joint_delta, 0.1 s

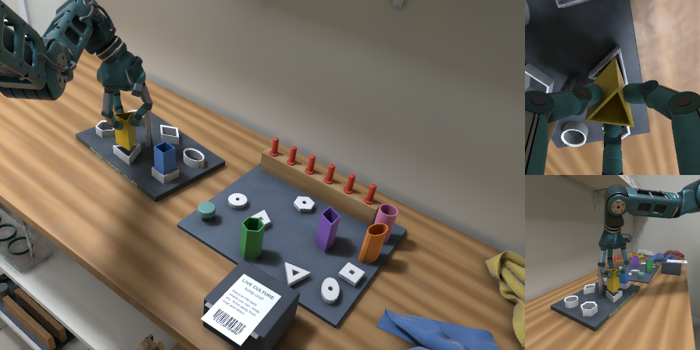R joints -38 42 52 -40 -92 -94, 533 264 119, 0 0 -100, -63 77 0, 23, tips 0 -20 152, 17 10 151, -17 10 152. Torso joints 811. Base. Camera -79 -485 711, 68 41 -61, 58 -81 10

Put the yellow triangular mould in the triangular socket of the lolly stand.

R501523453502481554486t500508497i491494496m511494494 B500500500
